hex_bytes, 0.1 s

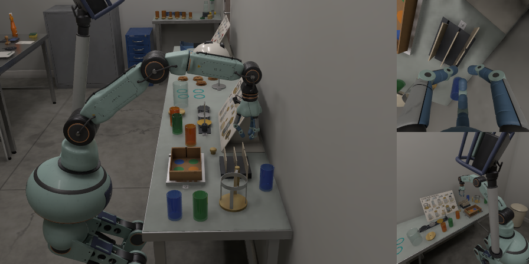R 188 716 1412, 0 100 0, 100 0 3, 23, tips 0 -20 146, 17 10 147, -17 10 147. Base. Camera 878, -1 45 89, 100 1 0

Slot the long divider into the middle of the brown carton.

808809887800800800D50800800800800800800800800800800800800
